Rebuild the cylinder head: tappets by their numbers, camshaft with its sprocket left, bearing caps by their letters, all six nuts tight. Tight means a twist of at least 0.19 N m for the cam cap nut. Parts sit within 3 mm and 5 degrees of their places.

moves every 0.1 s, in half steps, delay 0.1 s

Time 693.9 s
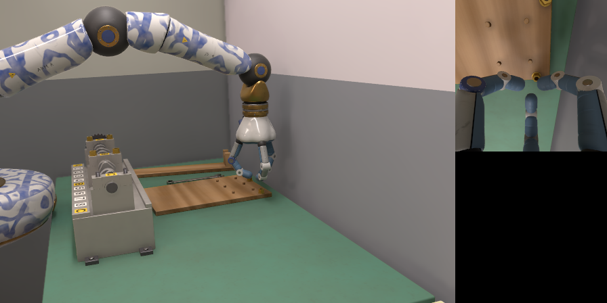C513 R516580508499600500598501479020t500482633i516509633m485509633e443493483

R508520503
R502506501
hold
hold
R499508502
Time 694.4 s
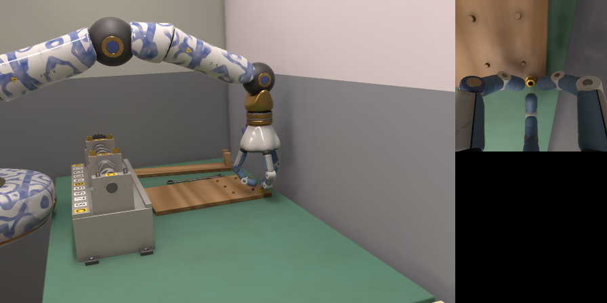C513 R518584508499600500598500480020t500482633i516509633m485509633e444498483

R500518500
R500518500
R500514500t500503500i497499499m503498499
Rt500505500i495497499m505497499
Rt500505500
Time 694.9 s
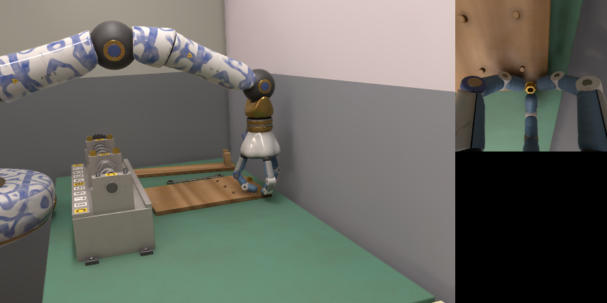C513 R518588508499600500598500480017t500483633i515508633m486508633e445499484

Rt500504500i496498500m504497500
Rt500504500i496498500m504498500
Rt500500499i499500499m501499499
Rt500502498i496498497m504498497
Rt500504496i494496494m506496494
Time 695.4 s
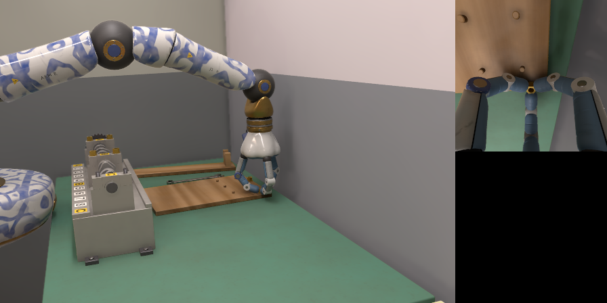C513 R518587508500600500598500480010t500487633i511506633m489506633e445499484

Ri494497496m506496495
Rm505497496
R498498499m505497497
R495484496
R490468488500496500500e495470483
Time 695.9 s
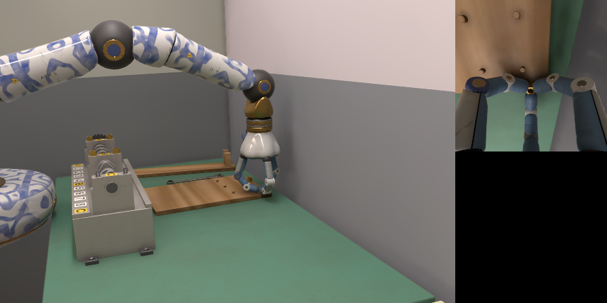C513 R517587508499600500598500480008t500487632i510506631m490506632e445499484

R475454474500482500500e486444467
R461446461500468500500
R452444451500452500500
R449450448499440502500
R448456445499436502500
